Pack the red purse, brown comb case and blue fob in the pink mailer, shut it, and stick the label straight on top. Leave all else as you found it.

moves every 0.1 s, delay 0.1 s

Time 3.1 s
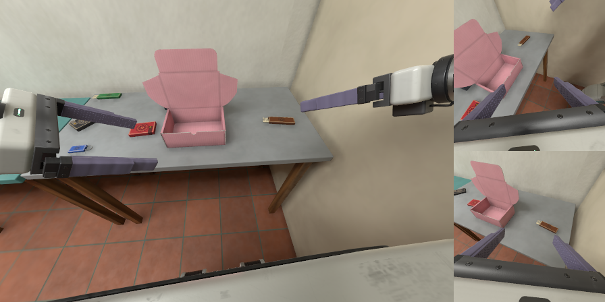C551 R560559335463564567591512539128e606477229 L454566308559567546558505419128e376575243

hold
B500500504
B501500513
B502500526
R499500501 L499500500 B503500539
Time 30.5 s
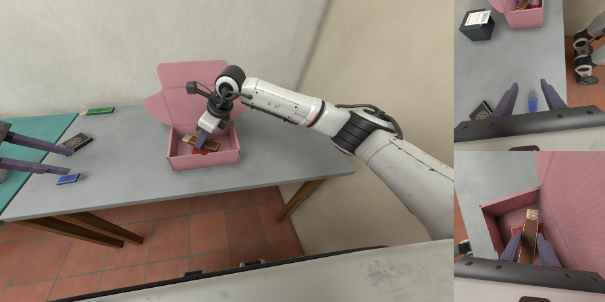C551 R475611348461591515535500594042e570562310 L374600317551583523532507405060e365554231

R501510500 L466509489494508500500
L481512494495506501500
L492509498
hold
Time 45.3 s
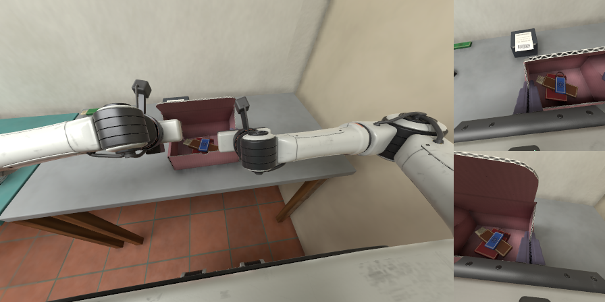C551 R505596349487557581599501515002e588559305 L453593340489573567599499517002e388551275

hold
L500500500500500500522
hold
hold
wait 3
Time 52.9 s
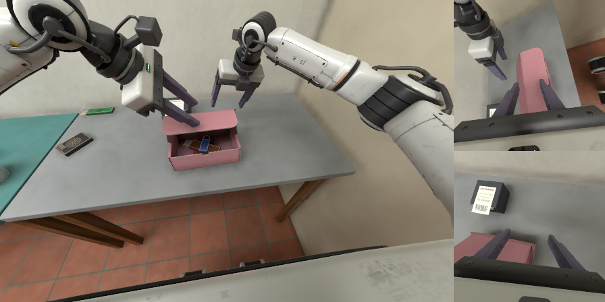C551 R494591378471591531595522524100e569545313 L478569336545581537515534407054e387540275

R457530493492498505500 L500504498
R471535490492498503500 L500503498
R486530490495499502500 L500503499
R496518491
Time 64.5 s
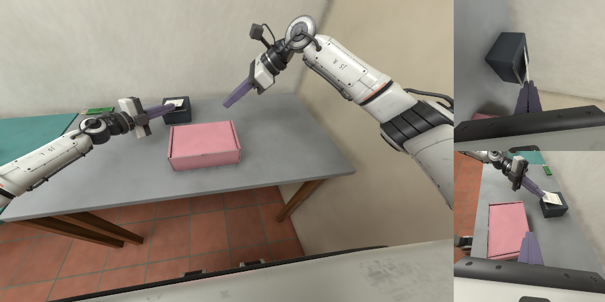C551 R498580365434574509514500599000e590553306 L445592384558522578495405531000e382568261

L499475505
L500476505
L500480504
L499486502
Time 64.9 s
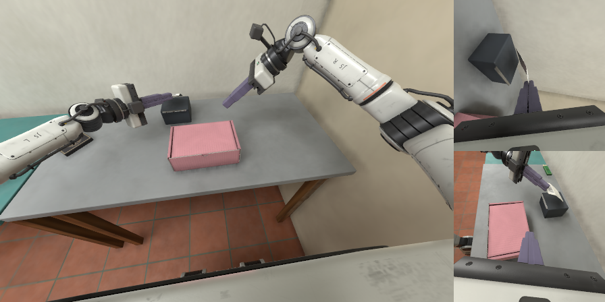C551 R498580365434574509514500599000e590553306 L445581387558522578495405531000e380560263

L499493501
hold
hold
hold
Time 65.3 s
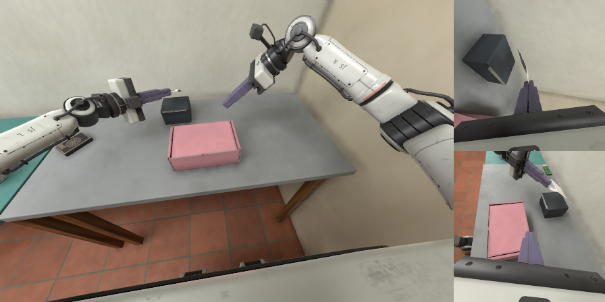C551 R498580365434574509514500599000e590553306 L445580387558522578495405531000e380559263

L508500491
L516500482
L525497472
L532495464
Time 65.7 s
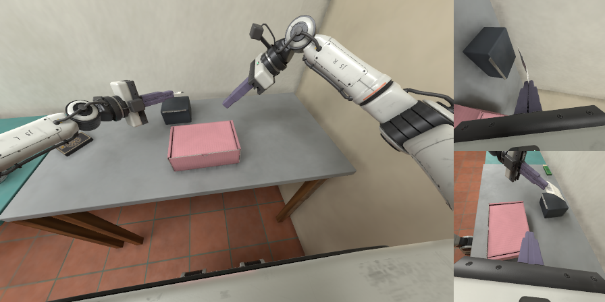C551 R498580365434574509514500599000e590553306 L451579380558522578494405530000e377553261

L536493459e494449500
L536493458
L535496458
L535496458
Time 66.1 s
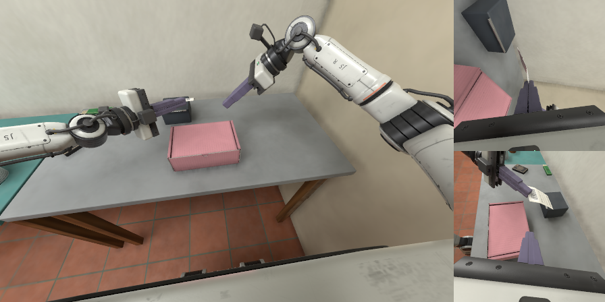C551 R498580365434574509514500599000e590553306 L467576362558521579494405530000e376534262

L535501458500500501500
L534508459e509491512
L526519467e508506513
L515529476e506519511
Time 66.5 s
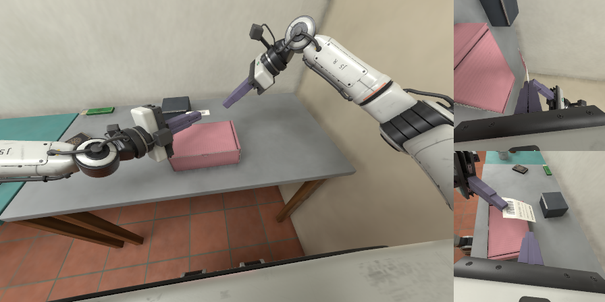C551 R498580365434574509514500599000e590554306 L480580345557522579495405530000e379530266

L507530484e502528505
R499501500 L504525488e498528500
R494503498 L502520491e497523497
R486507495 L501517492e500516499
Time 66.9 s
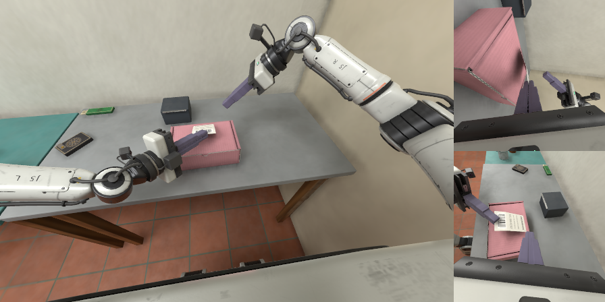C551 R497580365434574509514500599000e590554306 L482591339558522579495405530000e380541267

R475513491 L501514494
R467516488 L501510495
R462519486
R463520486
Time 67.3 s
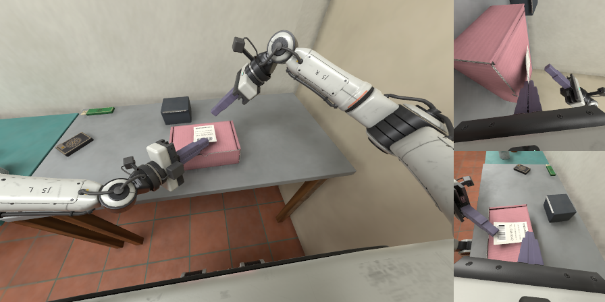C551 R484587360434575509514500599000e584557307 L483596337558522579495405530000e380545267

R473524489 L500500500
R485525494
R494521498
R498515500
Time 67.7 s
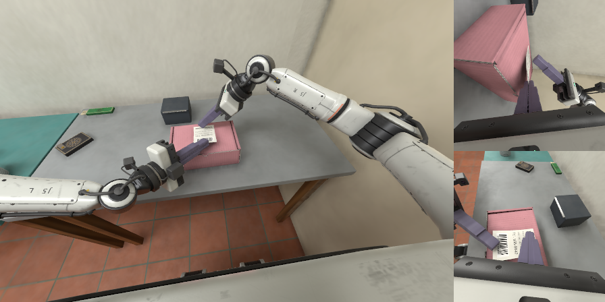C551 R475597356434575509514500599000e580562307 L483596337558522579495405530000e380545267

R500510500
R501507500
R501506500
hold
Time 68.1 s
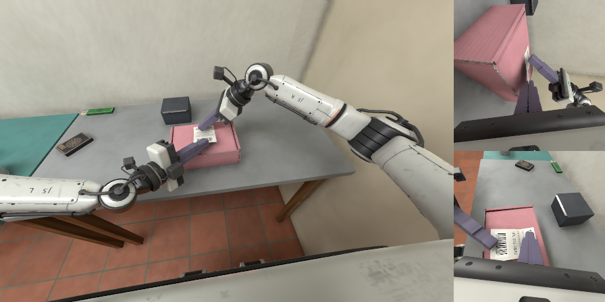C551 R475599357433574509514500599000e580563307 L483596337558522579495405530000e380545267

hold
L500500500500500500513
hold
hold
hold
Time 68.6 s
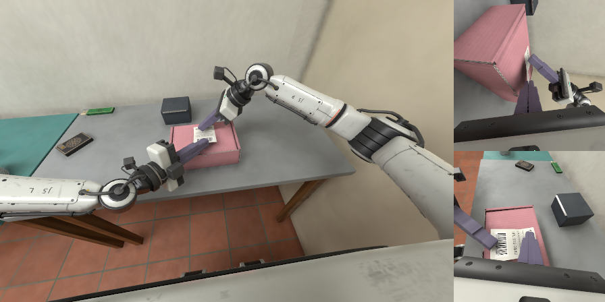C551 R475599357433574509514500599000e580563307 L483596337558522579495405530000e380545267

hold
hold
L501500498
L501500495
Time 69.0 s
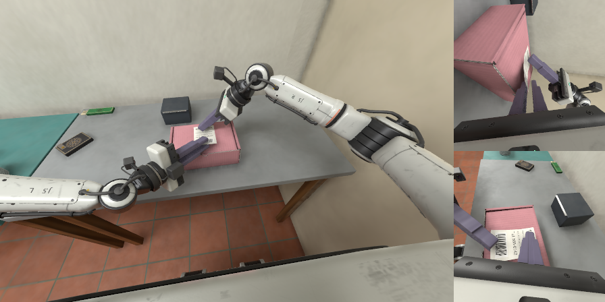C551 R475599357433574509514500599000e580563307 L483596337558522579495405530013e380545267

L501500490
L502499484
L500495485500501499500
L495488493501502499500e489499485
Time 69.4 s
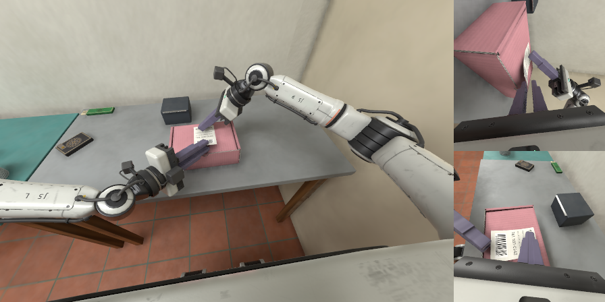C551 R475599357433574509514500599000e580563307 L484595331558522578495405530013e378546265

L489478505501503499540e486493479
L484469518501502499540
R501503500 L482462523500500499540
R501497500 L484459521499497499540
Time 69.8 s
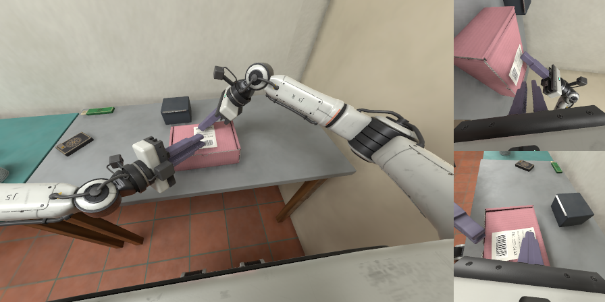C551 R475599357433574509514500599000e580563307 L478584335560520577494404529015e373539257

R502493494 L488458517498496500535e500465494
R503492482 L492463512499498501500e502465495
R505498477 L494470508500500502500e500474492
R504505480 L493479505e497484490
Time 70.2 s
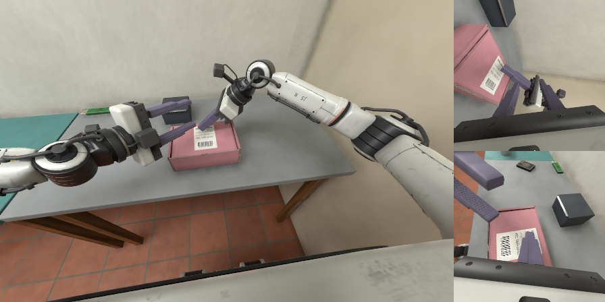C551 R476597352434574509514500599000e584562306 L474567341558521579494405530060e373526254

R502509488 L493487503e498491492
R500510495
R500509499 L500499500
hold
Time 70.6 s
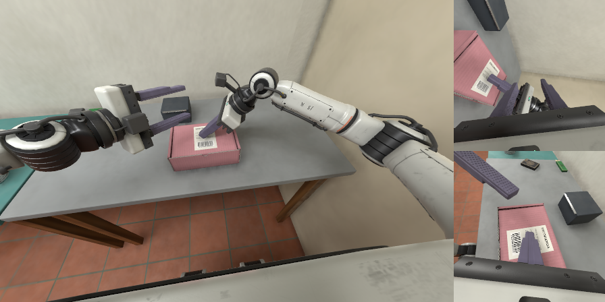C551 R477599347433574510514500599000e586564305 L471562342558522579495405530060e372523252

hold
hold
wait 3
L499501502
hold
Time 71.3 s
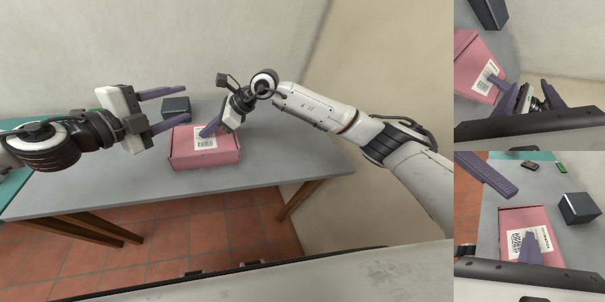C551 R477599348433574510514500599000e586564305 L472562342558522579495405530060e372523252

hold
hold
R500500500
R500494497
R502492487
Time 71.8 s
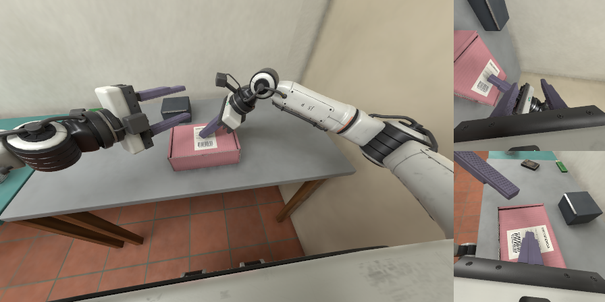C551 R477598347434574509514500599000e586563305 L471562342558522579494405531060e372523251

R504495477
R504502478
R503507485
R502509493
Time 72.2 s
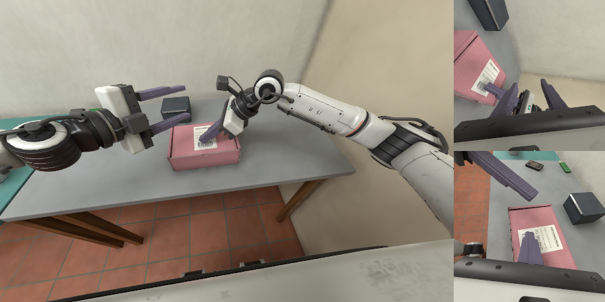C551 R479598338434574509514500599000e591564303 L471562342558522579495405530060e372523252

R500510498
hold
R500507500
hold
hold
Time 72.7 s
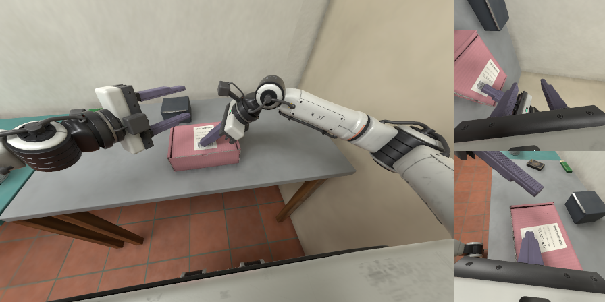C551 R479599338433574510514500599000e591565302 L471562342558522579495405530060e372523252

R500502500
R500496500
R502483501
R504469504500500500540e502482505
R510462508500500500540
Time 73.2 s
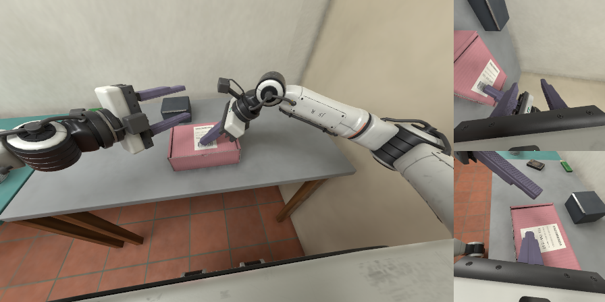C551 R480595338434574509514500599000e591561303 L471562342558522579495405530060e372523252

R515461511500500500540
R516466511500500500540
R513472510500500500540
R509479507500499500540
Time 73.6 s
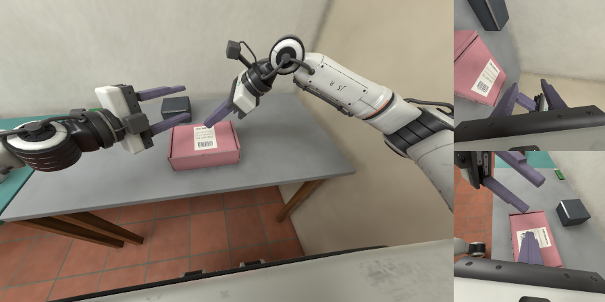C551 R485579343434574509514500599000e593554304 L471562342558522579495405530060e372523252

R506485505500500500540
R503492503500500500540
R501497501500500500524
R500500500
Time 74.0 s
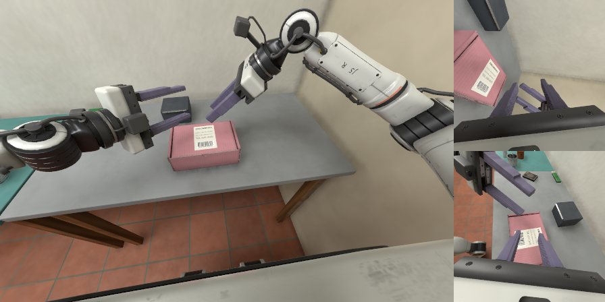C551 R488573345434574509513500599060e593552305 L471562342558522579495405530060e372523252

hold
hold
hold
hold
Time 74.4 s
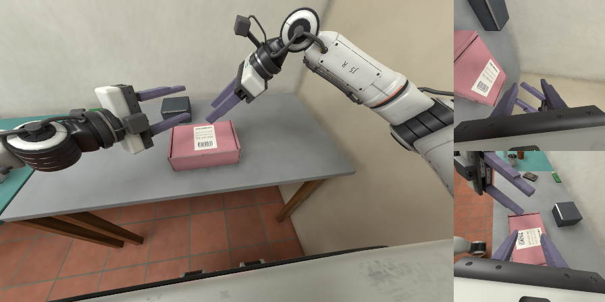C551 R488574344434574509514500599060e593552305 L471562342558522579495405530060e372523252

hold
hold
hold
hold
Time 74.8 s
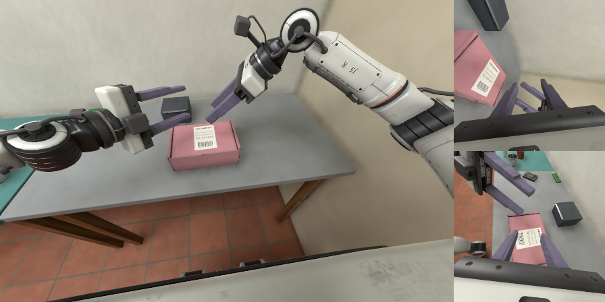C551 R488574344434574509514500599060e593552305 L471562342558522579495405530060e372523252

done
